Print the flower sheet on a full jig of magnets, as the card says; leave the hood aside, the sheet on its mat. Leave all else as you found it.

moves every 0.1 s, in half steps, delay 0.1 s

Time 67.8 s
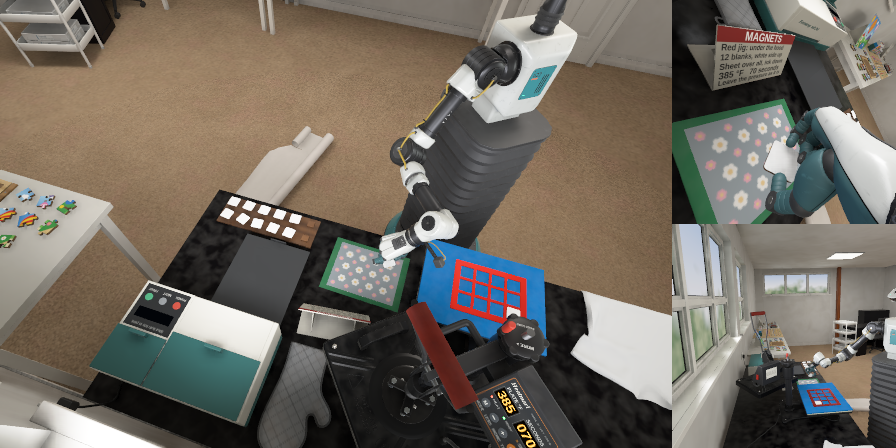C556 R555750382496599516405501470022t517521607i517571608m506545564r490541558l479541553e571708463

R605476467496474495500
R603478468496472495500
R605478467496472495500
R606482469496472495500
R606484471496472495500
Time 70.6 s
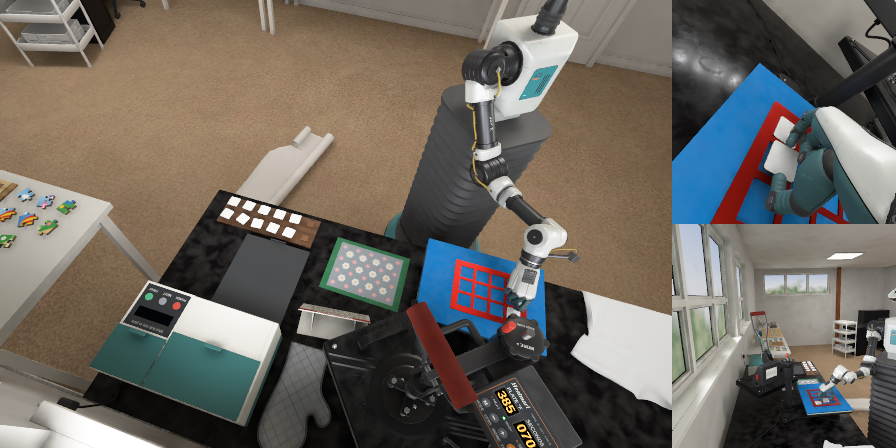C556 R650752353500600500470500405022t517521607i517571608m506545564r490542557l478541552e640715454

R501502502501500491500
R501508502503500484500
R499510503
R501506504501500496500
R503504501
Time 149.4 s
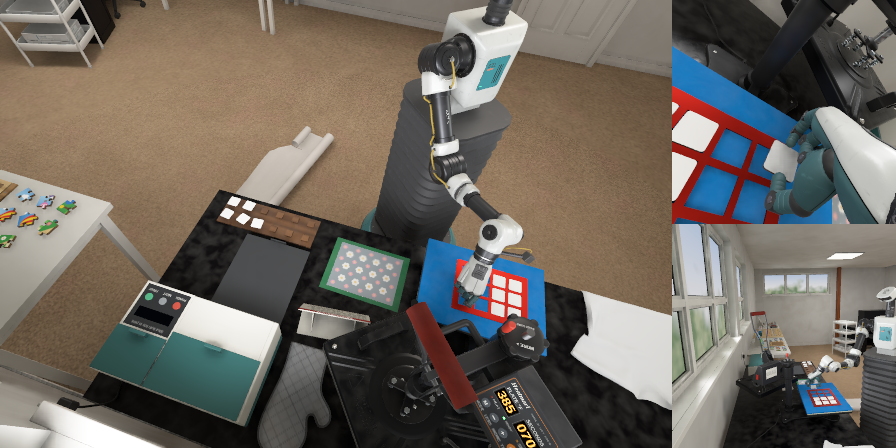C556 R616747351499600502462502407022t517521607i517571608m506545564r490542558l479541552e606709450

R560522483496482499500
R531516492
R510506500498498499500
hold
hold
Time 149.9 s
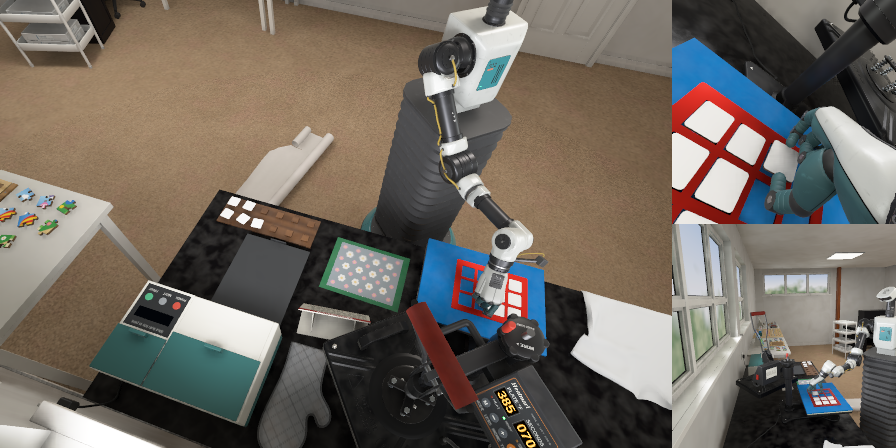C556 R624751348500600500470500404022t517521607i517571608m506545564r490542558l479541552e610706449

hold
hold
hold
R499498502t499503499r499501500
R497500503
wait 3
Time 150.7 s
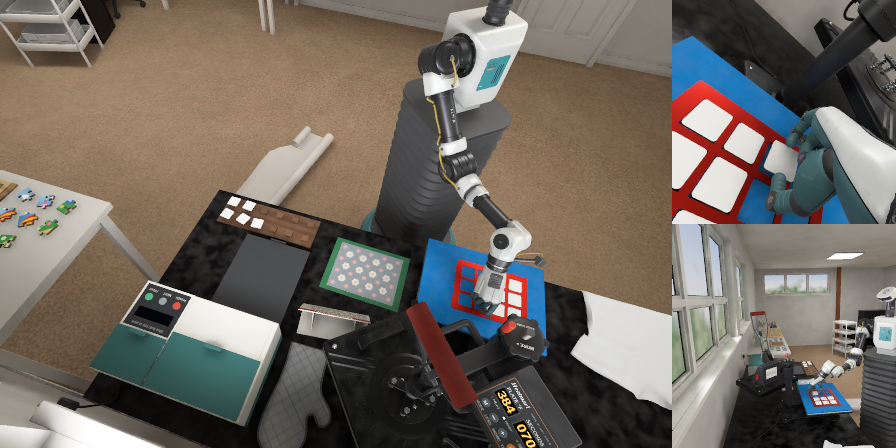C556 R624751348500600500470500405022t517521607i517571608m506545564r490542558l479541552e609707449

R499504502502498491500
R499512502502498483500
R497514503503498487500
R499508502
R502500501
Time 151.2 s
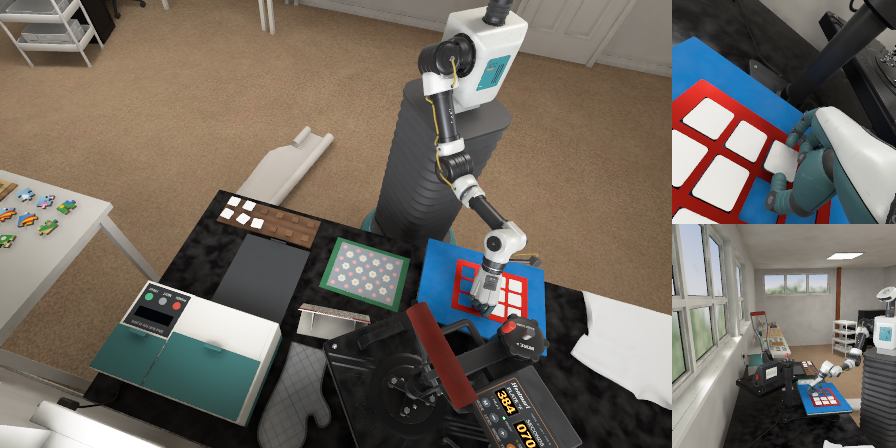C556 R623754348508600502472504404022t517521607i517571608m506545564r490542558l479541552e606708449

R504498501498500499500
R504500501493500496500
R500502502488502493500i501497499
Rt500501500i500499500
R501496504496500499500t500499500i500501500
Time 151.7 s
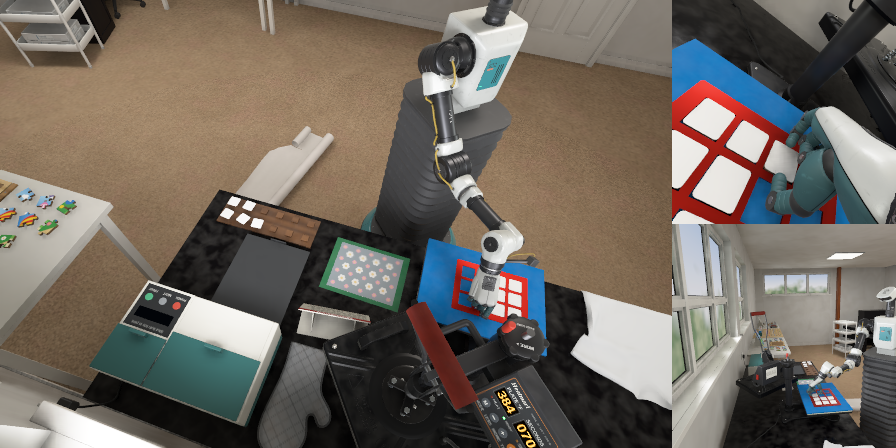C556 R624755348511599496471500404022t516521607i517571608m506545564r490542558l479541552e605710451

Rt500497500i499503500
Rt500497500
Rt500499500m500499505r500498503l500499503
Rm500499507r500498504
Rm500499507r500499503
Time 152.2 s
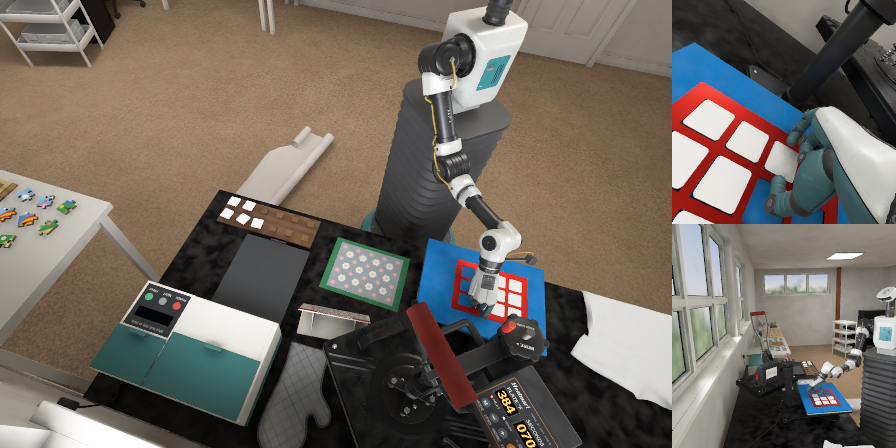C556 R624755348511599496471499404026t516519607i516574608m506544565r490542558l478541553e605710452

Rm500500505r500500502l500500502
Rm500500503r500500502
Rm500500502l500500502
Rr500500502
R500492502r500500502l500500502
R500484502r500500502
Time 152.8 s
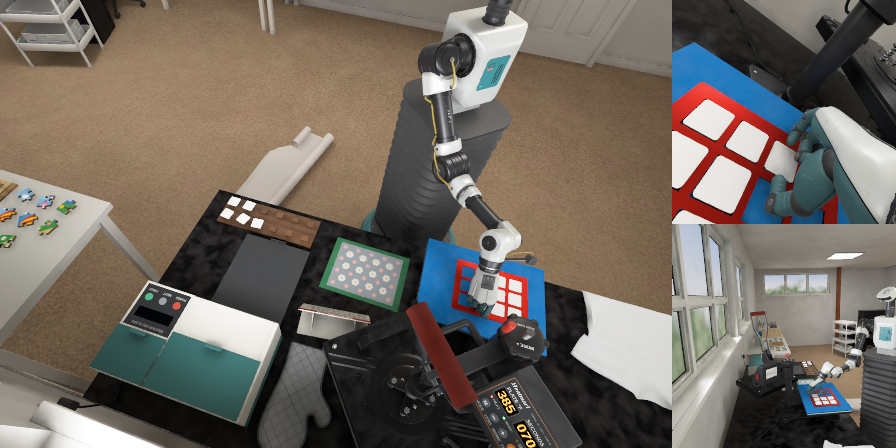C556 R624755348511599496471499404025t516519607i516574608m506543574r490541563l478540557e605710452

R487470507500506498500r500500502l501500501
R463454518499518494500
R437454528499526494500l501499501
R417464537501528496500
R407478542501526498500
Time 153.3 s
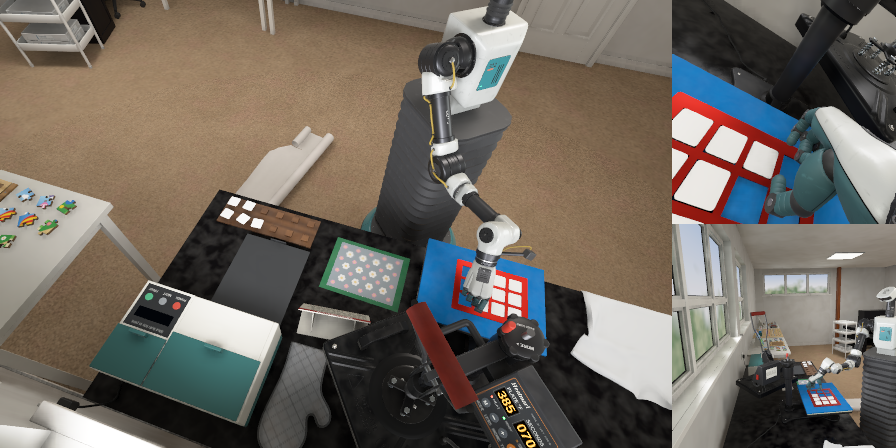C556 R617747351513599493461499408025t516519607i516574608m506543574r490541566l479540559e602713454

R406486544502524500500
R406490546502522500500
R406492546502522501500
R406496546502522501500
R409500548502520501500
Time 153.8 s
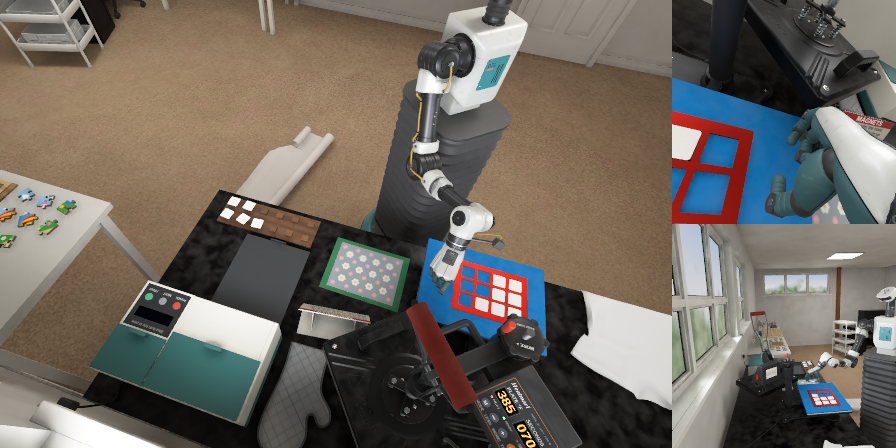C556 R590744363513599492441501419025t516519607i516574608m506543574r490540566l479539559e580720463

R409504548502520501500
R409508550502520501500
R411510549504522501500
R414512551504520501500
R412514551505522503500
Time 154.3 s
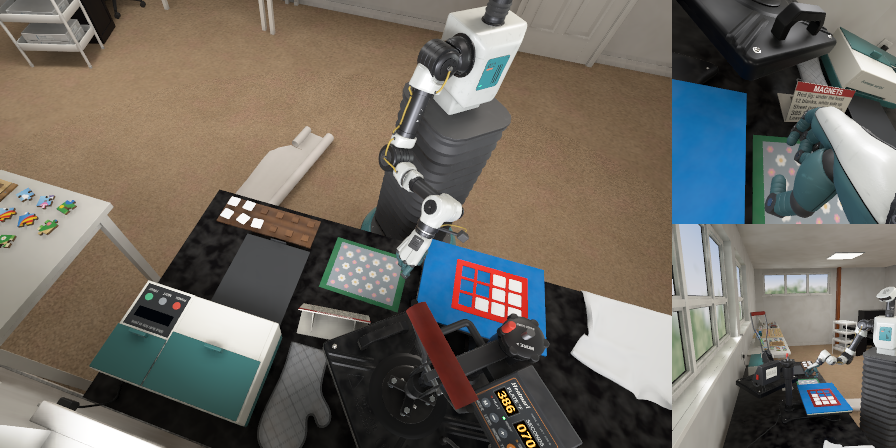C556 R567747375511599492427502432025t516519607i516574608m506543574r490540566l479539559e556718472

R412518551505522503500
R412518551505522505500
R414516553505520505500
R425514546503518505500
R441510535503516503500
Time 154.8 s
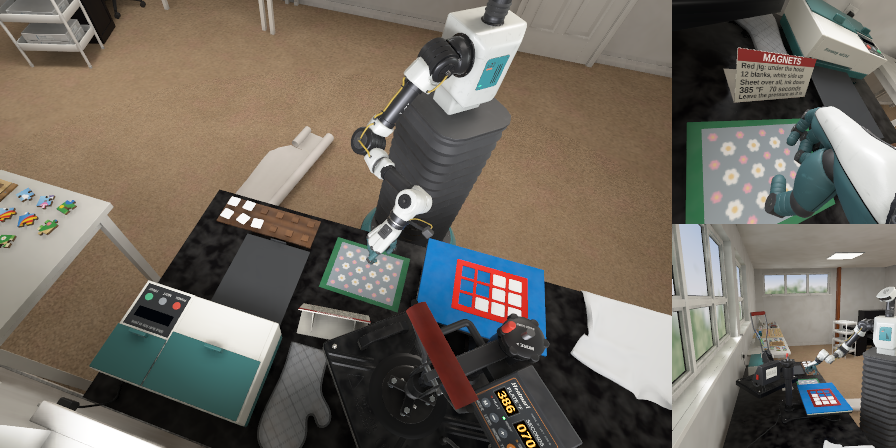C556 R543752388506600494415502447025t516519607i516574608m506543574r490540566l479539559e532707481

R465506523502510501500
R486500510502504501500
R499498502
hold
hold
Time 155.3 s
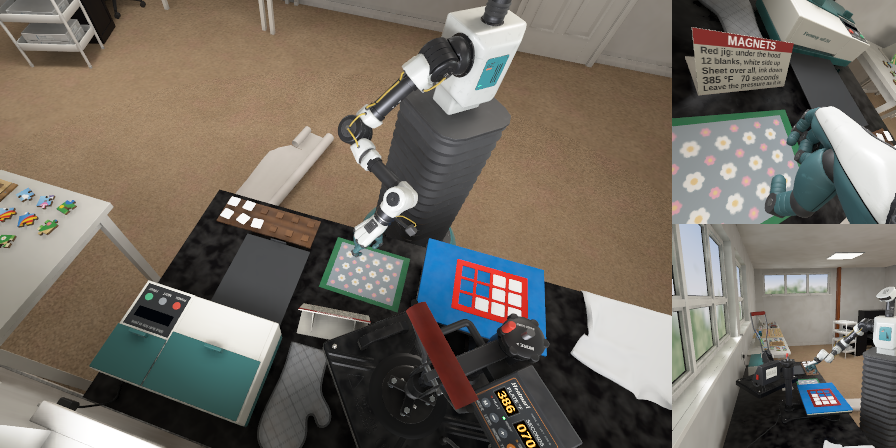C556 R537753392505600495412502452025t516519607i516574608m506543574r490540566l479539559e526702483

hold
hold
R504498499
hold
hold
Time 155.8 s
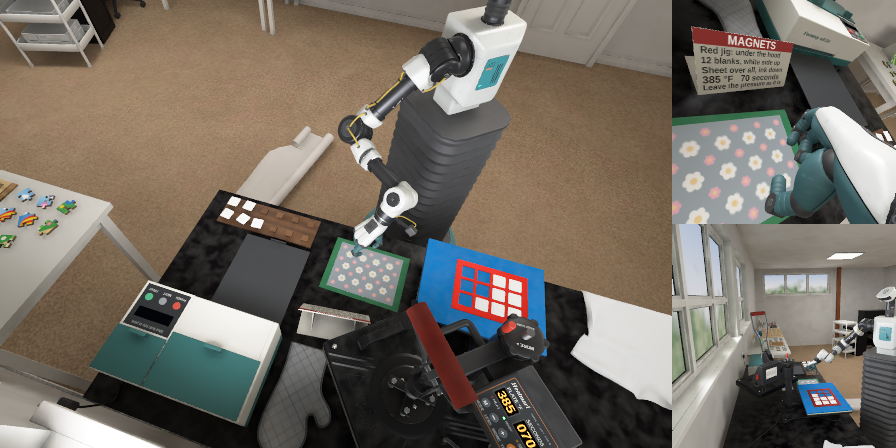C556 R537753392504600495412502452025t516519607i516574608m506543574r490540566l479539559e527702482

hold
R502498500 B498498501
B491494505
B483488510
B476483515
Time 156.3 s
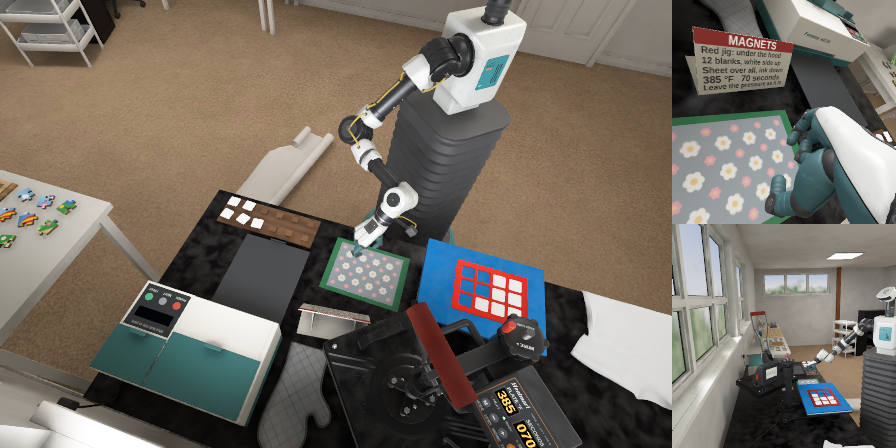C556 R536754392504600496413502451025t516519607i516574608m506543574r490540566l479539559e524702483

B473480517
B473481516
B477484513
B484489510
B493495505
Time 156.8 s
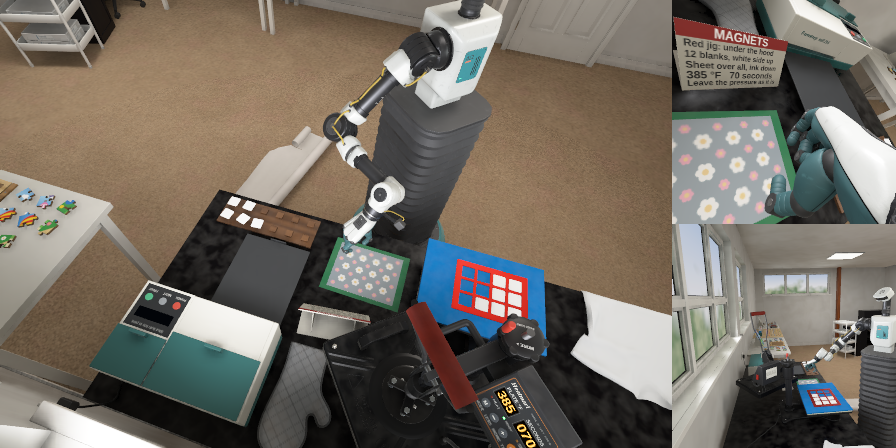C556 R528754397505600496415502447025t516519607i516574608m506543574r490540566l479539559e513703486

hold
hold
hold
hold
hold
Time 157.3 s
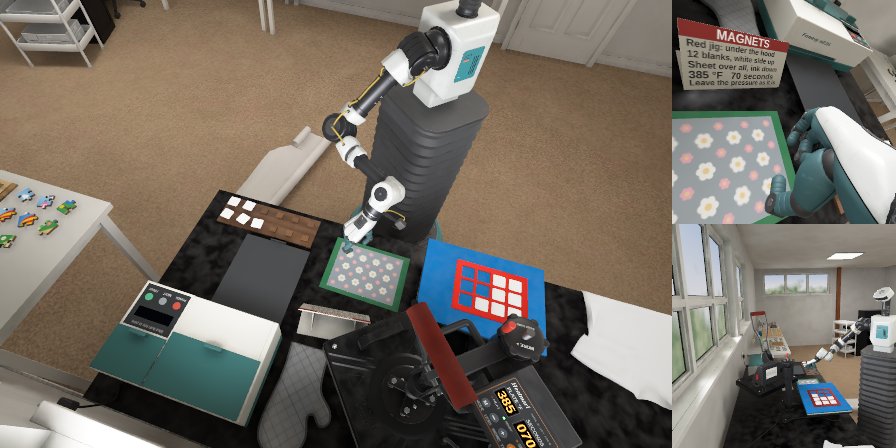C556 R529753396505600496416502446025t516519607i516574608m506543574r490540566l479539559e512703486

hold
hold
hold
hold
R481502505502506502500t500498500i500502500
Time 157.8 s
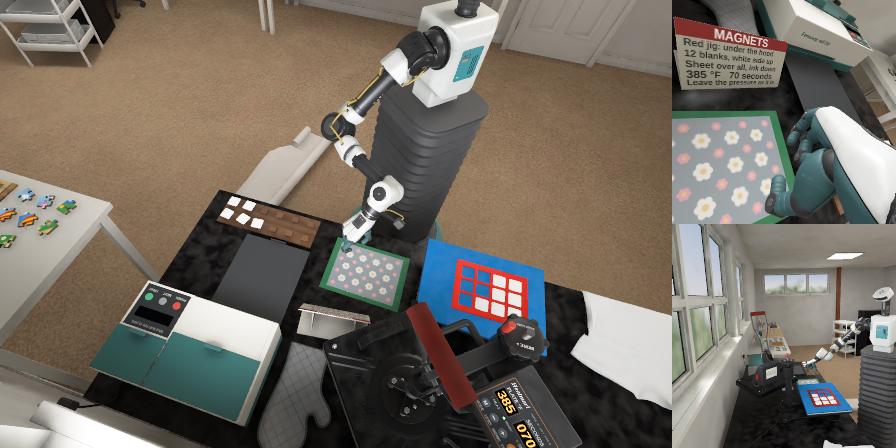C556 R528753396505600496416502446025t516519607i516574608m506543574r490540566l479539559e512703486

R455510512503510504500
R428516519505518507500
R409522524508522509500
R397522528508526509500
R398520530507526507500
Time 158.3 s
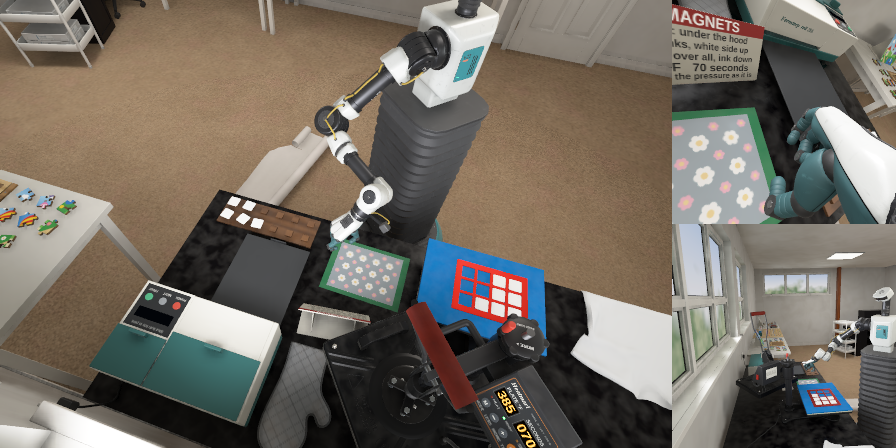C556 R511758401500600500409500458027t516517607i516576608m506543574r490540566l479539559e502691485

R398516532507526507500
R396514535508524509500
R397512537508524509500
R397512539505526507500
R397510540505526505500
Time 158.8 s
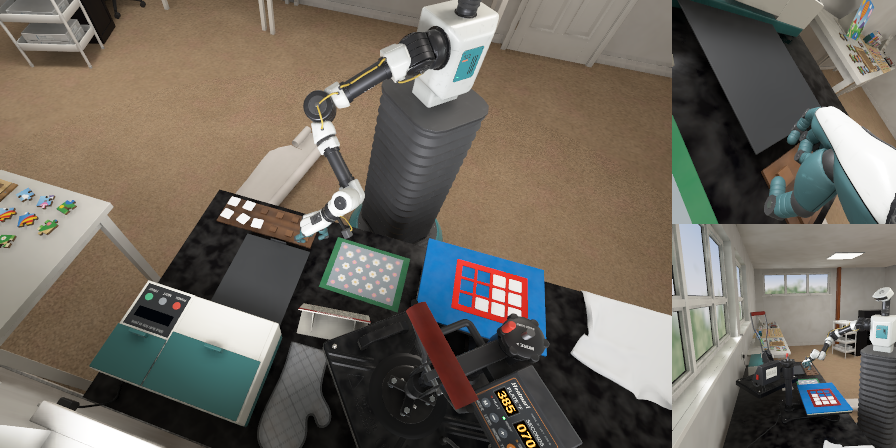C556 R484763410494600507402496479027t516517607i516576608m506543574r490540566l479539559e495676482

R400508544503524506500
R399504546503524504500
R399504550500524502500
R404504552498524502500
R407506557496524501500
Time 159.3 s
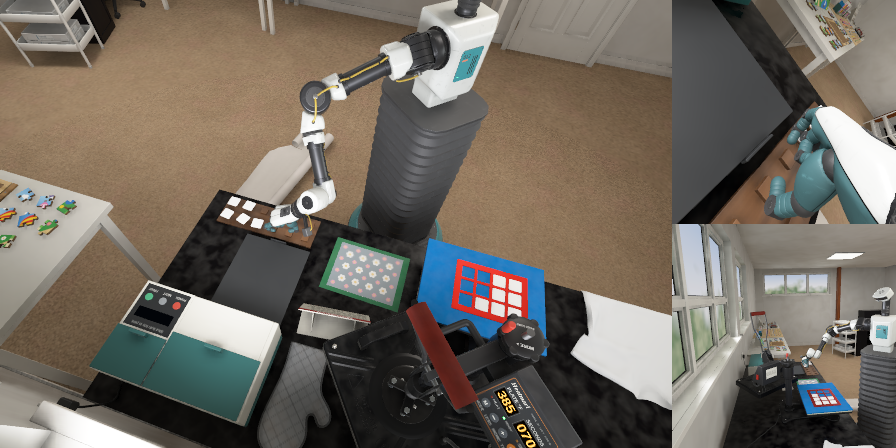C556 R460766420494599510400494499027t516517607i516576608m506543574r490540566l479539559e492668481

R411512560491524495500
R417518557487524494500
R443520543487518494500
R475518521489510496500
R497510507
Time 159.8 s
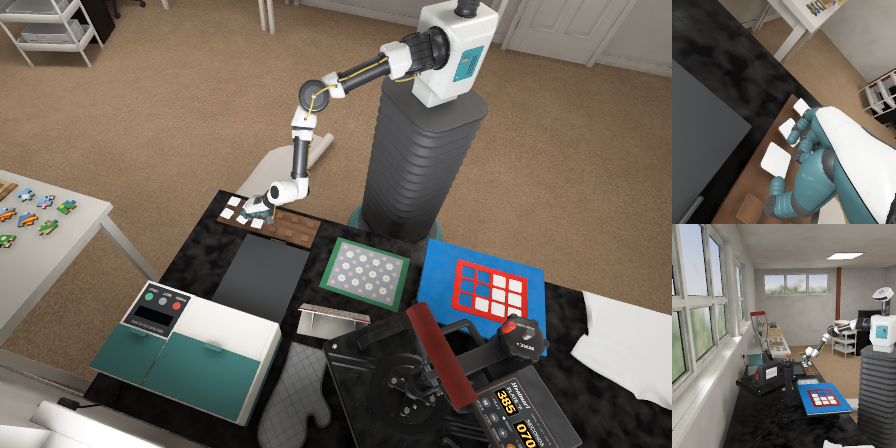C556 R437772434499600502402499520027t516517607i516576608m506543574r490540566l479539559e492672486

R504500501498502500500
R504494501
hold
hold
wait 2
R507490503
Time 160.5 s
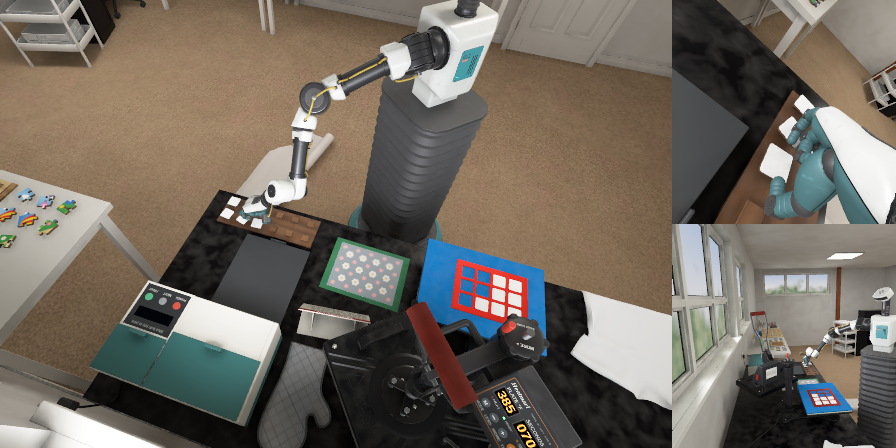C556 R437773434500600500402500522027t516517607i516576608m506543574r490540566l479539559e492674487

hold
hold
hold
R502502500
R502512502
